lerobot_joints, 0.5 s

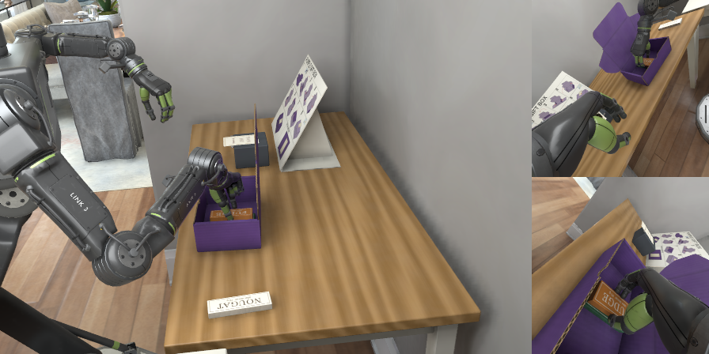R joints 27 25 -41 103 44 -66 -32, 468 -53 43, 25 -5 -97, 31 95 3, 38, tips 15 17 124, 24 72 125, 6 70 125, -10 43 56, -22 42 51. L joints 67 93 -71 129 95 -49 -11, 360 294 208, 1 0 -100, -70 71 -1, 26, tips 15 -27 124, 23 -67 125, 7 -68 126, -10 -40 66, -21 -38 59. Torso joints 459. Base. Camera 218 -1157 701, 27 85 -45, 94 -33 -6
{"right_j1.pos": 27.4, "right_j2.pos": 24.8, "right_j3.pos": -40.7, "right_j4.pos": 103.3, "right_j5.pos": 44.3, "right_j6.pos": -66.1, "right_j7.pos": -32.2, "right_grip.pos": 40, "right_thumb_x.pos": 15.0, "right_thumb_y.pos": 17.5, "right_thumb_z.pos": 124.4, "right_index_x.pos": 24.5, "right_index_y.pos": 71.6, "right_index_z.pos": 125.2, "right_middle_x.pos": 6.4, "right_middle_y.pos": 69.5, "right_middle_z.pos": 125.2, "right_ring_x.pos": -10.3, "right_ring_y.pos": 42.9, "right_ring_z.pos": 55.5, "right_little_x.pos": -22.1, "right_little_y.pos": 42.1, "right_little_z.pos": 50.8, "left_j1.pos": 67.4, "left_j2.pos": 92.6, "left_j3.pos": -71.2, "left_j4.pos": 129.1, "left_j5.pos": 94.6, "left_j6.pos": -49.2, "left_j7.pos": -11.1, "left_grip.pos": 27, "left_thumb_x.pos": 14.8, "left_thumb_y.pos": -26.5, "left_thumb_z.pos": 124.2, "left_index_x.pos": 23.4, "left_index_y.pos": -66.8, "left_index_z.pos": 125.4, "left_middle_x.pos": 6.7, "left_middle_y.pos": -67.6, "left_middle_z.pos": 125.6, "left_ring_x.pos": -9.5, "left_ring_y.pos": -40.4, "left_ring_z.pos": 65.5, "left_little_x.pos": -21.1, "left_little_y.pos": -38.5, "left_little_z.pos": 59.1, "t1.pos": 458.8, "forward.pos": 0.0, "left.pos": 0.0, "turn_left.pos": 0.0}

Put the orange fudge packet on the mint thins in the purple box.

{"right_j1.pos": 27.2, "right_j2.pos": 24.6, "right_j3.pos": -40.9, "right_j4.pos": 102.5, "right_j5.pos": 44.1, "right_j6.pos": -66.2, "right_j7.pos": -31.9, "right_grip.pos": 48, "right_thumb_x.pos": 15.2, "right_thumb_y.pos": 12.6, "right_thumb_z.pos": 124.5, "right_index_x.pos": 24.4, "right_index_y.pos": 76.5, "right_index_z.pos": 125.3, "right_middle_x.pos": 6.2, "right_middle_y.pos": 74.7, "right_middle_z.pos": 125.5, "right_ring_x.pos": -10.4, "right_ring_y.pos": 43.1, "right_ring_z.pos": 55.2, "right_little_x.pos": -21.7, "right_little_y.pos": 42.1, "right_little_z.pos": 50.8, "left_j1.pos": 67.4, "left_j2.pos": 92.5, "left_j3.pos": -71.1, "left_j4.pos": 129.1, "left_j5.pos": 94.6, "left_j6.pos": -49.3, "left_j7.pos": -11.1, "left_grip.pos": 26, "left_thumb_x.pos": 14.4, "left_thumb_y.pos": -26.8, "left_thumb_z.pos": 124.1, "left_index_x.pos": 23.4, "left_index_y.pos": -66.9, "left_index_z.pos": 125.4, "left_middle_x.pos": 6.7, "left_middle_y.pos": -67.6, "left_middle_z.pos": 125.6, "left_ring_x.pos": -9.6, "left_ring_y.pos": -40.6, "left_ring_z.pos": 65.5, "left_little_x.pos": -20.9, "left_little_y.pos": -38.5, "left_little_z.pos": 59.2, "t1.pos": 458.7, "forward.pos": 0.1, "left.pos": 0.0, "turn_left.pos": 0.0}
